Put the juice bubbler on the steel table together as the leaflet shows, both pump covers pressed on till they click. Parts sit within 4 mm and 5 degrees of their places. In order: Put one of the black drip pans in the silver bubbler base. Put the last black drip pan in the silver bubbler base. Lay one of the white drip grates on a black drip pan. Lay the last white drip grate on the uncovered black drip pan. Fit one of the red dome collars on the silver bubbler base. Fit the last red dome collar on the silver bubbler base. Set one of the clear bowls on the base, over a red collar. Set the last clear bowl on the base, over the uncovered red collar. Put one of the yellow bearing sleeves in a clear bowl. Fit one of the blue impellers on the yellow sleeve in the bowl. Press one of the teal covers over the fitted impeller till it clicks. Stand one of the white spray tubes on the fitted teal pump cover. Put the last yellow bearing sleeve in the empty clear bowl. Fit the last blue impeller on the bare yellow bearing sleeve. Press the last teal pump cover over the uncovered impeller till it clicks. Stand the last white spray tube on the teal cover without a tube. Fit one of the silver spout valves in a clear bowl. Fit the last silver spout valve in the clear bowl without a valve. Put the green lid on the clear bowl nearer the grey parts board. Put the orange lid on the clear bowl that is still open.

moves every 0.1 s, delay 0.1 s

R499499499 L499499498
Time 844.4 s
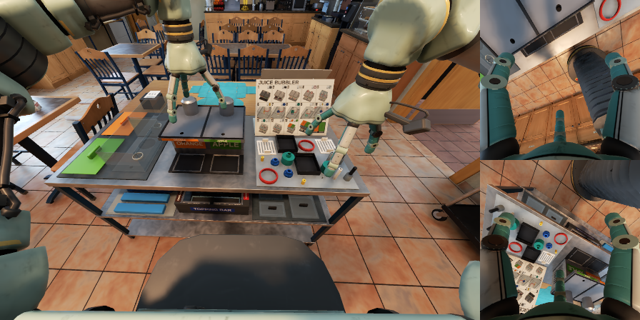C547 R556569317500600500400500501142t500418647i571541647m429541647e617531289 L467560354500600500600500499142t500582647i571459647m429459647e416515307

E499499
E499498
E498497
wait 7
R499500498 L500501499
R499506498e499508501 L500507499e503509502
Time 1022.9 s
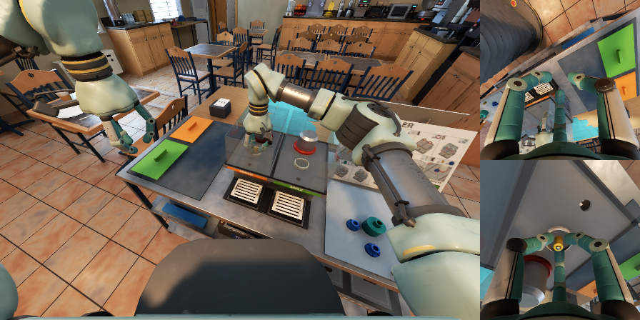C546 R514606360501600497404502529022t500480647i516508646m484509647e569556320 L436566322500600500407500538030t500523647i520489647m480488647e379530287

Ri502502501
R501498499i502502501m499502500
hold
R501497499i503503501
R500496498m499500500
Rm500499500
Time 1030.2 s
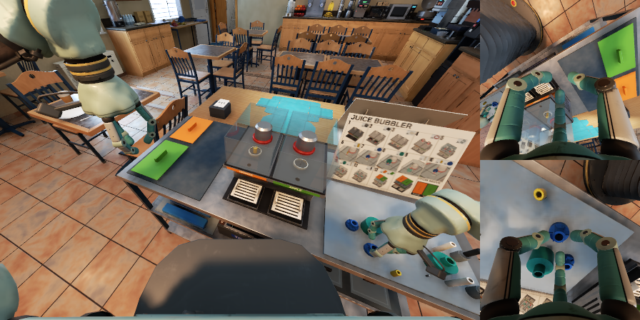C546 R610645285500600500410500544037t500474647i523513647m477513646e644559230 L436567323500600500407500538030t500523647i520489647m480488647e378531288

R499510499t500505500i496498500m504498500
Rt500505500i496498500m504497500
Rt500505500i495497500m504497500
Rt500499500m504497500
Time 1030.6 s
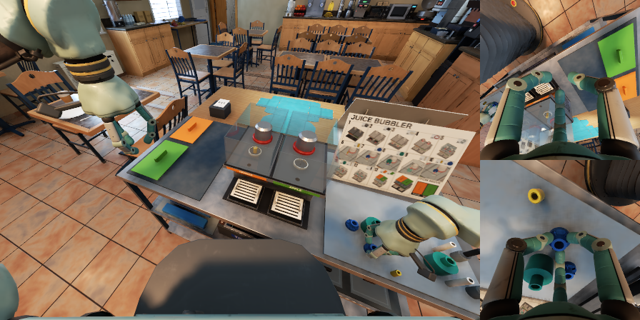C546 R610650285500600500410500544025t500480647i517510647m482511647e644560233 L436567323500600500407500538030t500523647i520489647m480488647e378531288

Rt500501499i499499499m501499499
Rt500506498i494497497m506497497
Rt500511496i489494494m511494494
R500497499t500512495i486492492m514492493
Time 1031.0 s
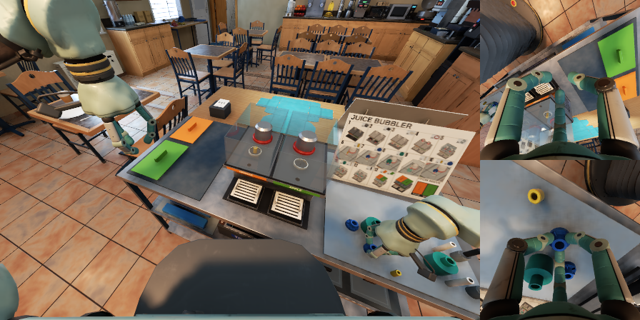C546 R610650285500600500410500544021t500481647i516509647m483509646e644560233 L436567323500600500407500538030t500523647i520489647m480488647e378531288

R499488499t500510495
R499477499
R499464499500499500500i487493493
R499455499e500495486
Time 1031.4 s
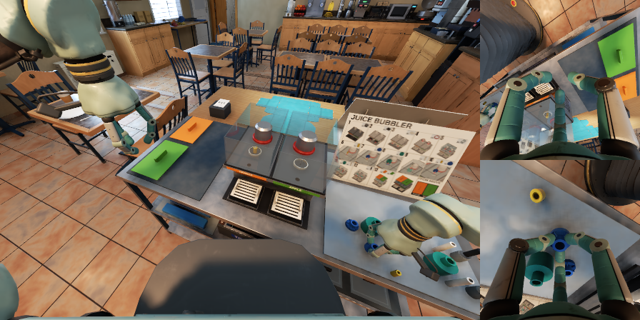C546 R610647285500600500410500544019t500483646i515508646m484509646e644559231 L436567323500600500407500538030t500523647i520489647m480488647e378531288

R498446501500498500500e500496488
R495441503e501498493
R490438507500498500500
R484438511500498500500
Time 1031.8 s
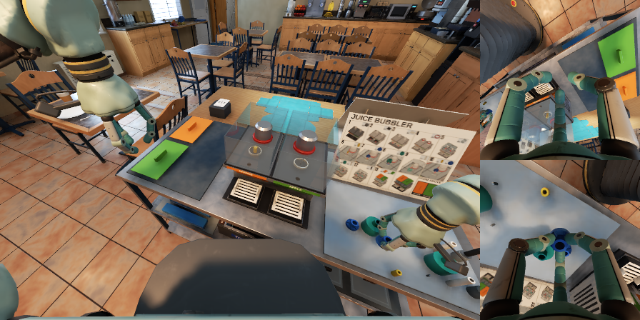C546 R609629286500600500410500543019t500483646i515509646m484509646e644557226 L436566323500600500407500538030t500523647i520489647m480488647e378530288

R478440515
R474442518500498500500
R472444520e495494550
R472444521499498500500e493488552
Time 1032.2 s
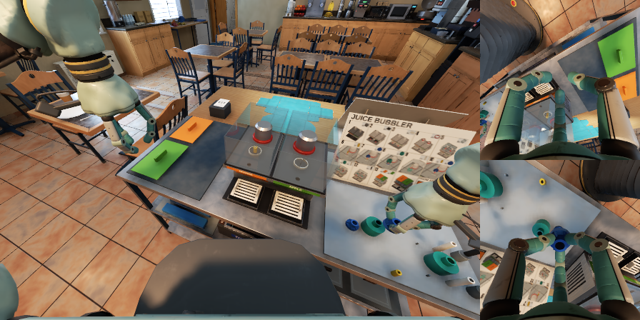C546 R603608291500600500409500541019t500483646i515509646m484509646e644556234 L436566323500600500407500538030t500523647i520489647m480488647e378530288

R472444521499498500500e490484555
R472444520500498500500e487478552
R469447521500498500500
R467450524500498500500
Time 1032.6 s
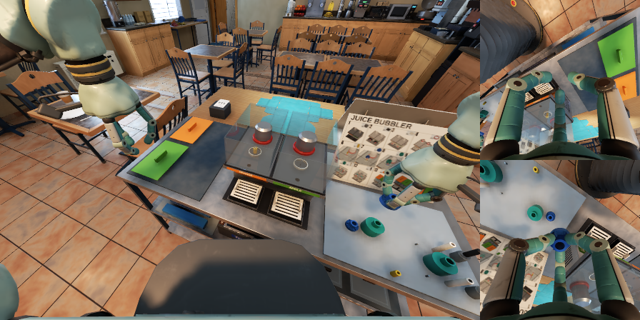C546 R593589298500600500408500538019t500483646i515509646m484509646e641552252 L436567323500600500407500538030t500523647i520489647m480488647e378531288

R461458528500498500500
R457466532500498500500
R452478535500498500500i486494493
R450487537500498500500
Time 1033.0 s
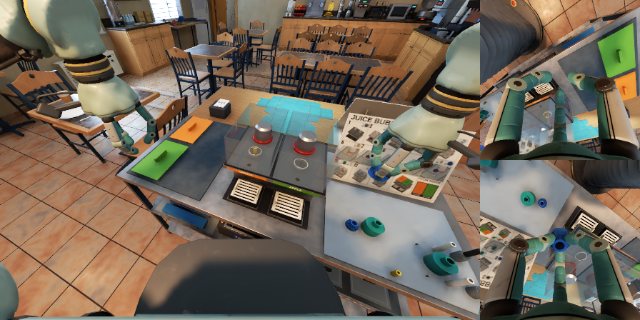C546 R580573308500600500407500536019t500483646i515509646m484509646e633542271 L436567322500600500407500538030t500523647i520489647m480488647e378531288

R449494538500498500500
R449497538501498500500
R449498539501498500500
R449499538
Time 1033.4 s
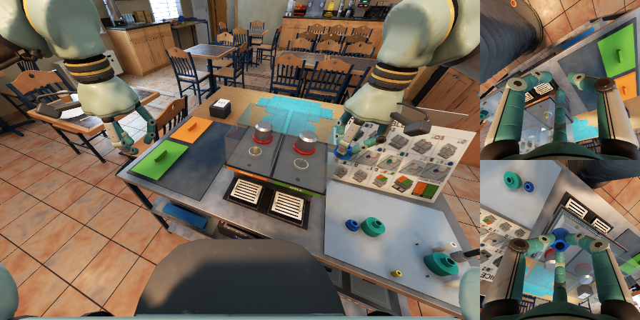C546 R563570322501600499406501534019t500483646i515509646m484509646e619537290 L436567322500600500407500538030t500523647i520489647m480488647e378531288

R449499538501498501500
R449499538501498501500
R450499538
R450499538501498500500
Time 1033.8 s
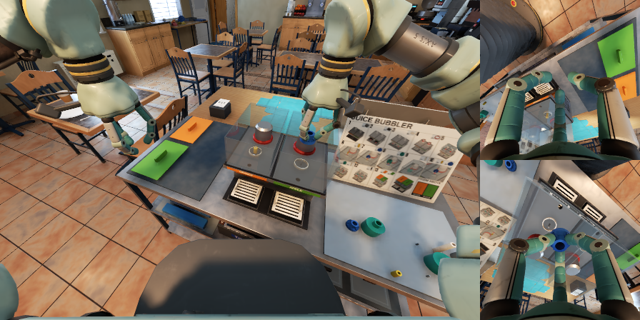C546 R544570336500600499405500532019t500483646i515509646m484509646e602535304 L436567322500600500407500538030t500523647i520489647m480488647e378531288

R450499538
R450500538501498500500
R452508536
R458519532501498500500m514493493
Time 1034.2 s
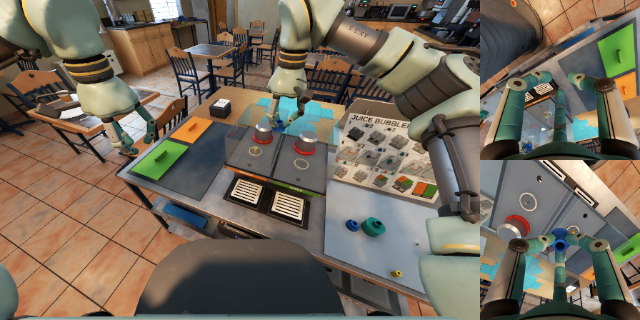C546 R526570350501600499405501530019t500483646i515509646m484509646e582532313 L436567322500600500407500538030t500523647i520489647m480488647e379531288

R471535522
R485546512
R497549504501500501500
R501543500
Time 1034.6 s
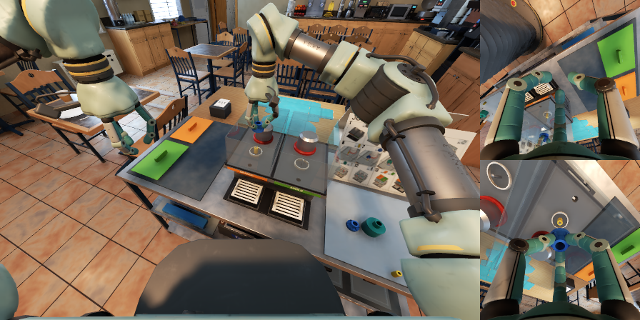C546 R514581360501600499404501528019t500483646i515509646m484510646e568538318 L436567322500600500407500538030t500523647i520489647m480488647e379531288

R502533498
R501524498
R500513498
hold
